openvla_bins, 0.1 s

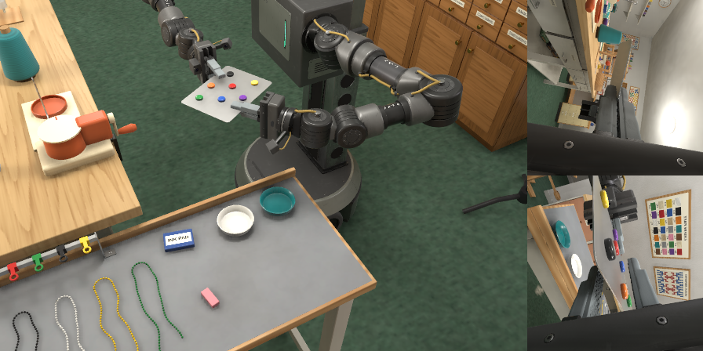R -113 -251 1293, 47 63 -61, 0 -69 -72, 30. L -68 -170 1213, -92 -28 28, 0 -70 -72, 1. Camera 946, 0 -69 -72

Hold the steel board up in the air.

128 129 128 128 128 128 1 128 128 128 128 128 128 0
